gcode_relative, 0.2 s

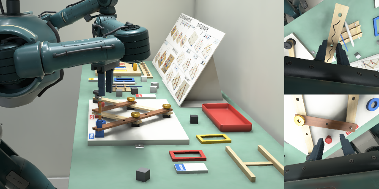R 295 88 73, -1 -1 -100, -47 -88 1, 42. L 310 412 140, 0 0 -100, 64 77 0, 25. Base. Camera 260 -1401 442, 10 96 -25, 100 -10 2

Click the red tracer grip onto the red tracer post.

T1 G91 G1 X-11.1 Y18.5 Z0.0 A0.0 B-0.4 C1.0 S42.2
T2 G91 G1 X0.0 Y0.0 Z0.0 A0.0 B0.0 C0.0 S19.0
